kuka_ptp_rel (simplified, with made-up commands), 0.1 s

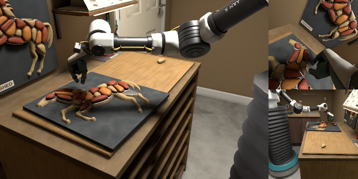R joints 17 45 70 22 -61 35, 470 -629 85, 0 0 -100, 72 -69 0, 3, tips 15 34 125, 16 60 125, 7 43 74, -10 41 66, -22 39 60. Torso joints 443. Base. Camera 498 200 471, -26 -84 -47, -95 30 -1

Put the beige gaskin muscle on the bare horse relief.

PTP_REL {A1 0.05, A2 -0.09, A3 -0.11, A4 -0.08, A5 0.06, A6 -0.03}
GRIP(3.3)
SET_base({forward -14.3, left -11.0, turn_left -1.34})
